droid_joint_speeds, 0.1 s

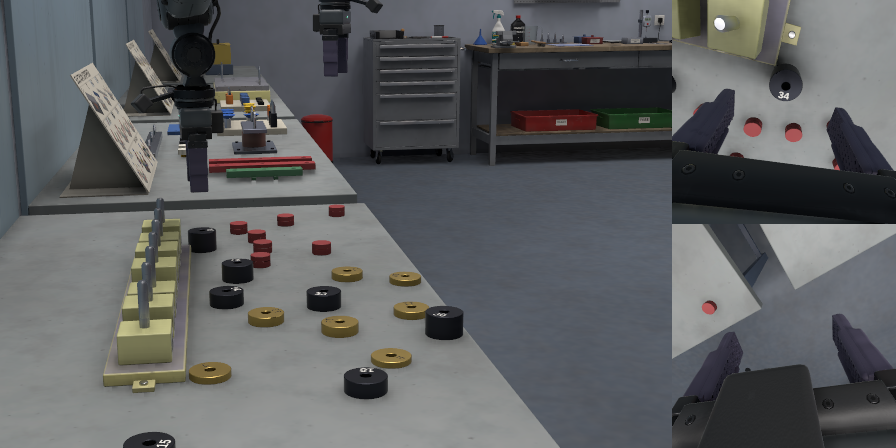R joints -24 117 -13 110 -46 12 117, 348 -535 272, 0 0 -100, 0 -100 0, 94. L joints 75 -2 -108 62 -68 -6 -2, 483 -26 123, 0 0 -100, 38 -92 0, 94. Torso joints 627. Base. Camera -71 1508 415, 20 -95 -22, -98 -20 -1

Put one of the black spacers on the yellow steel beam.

[-0.01, 0.00, 0.01, 0.00, 0.00, 0.00, 0.00, 0.00, -0.37, -0.24, -0.15, -0.58, 0.29, -0.09, -0.01, 0.34, 0.001, 0.000, 0.000, 0.00]
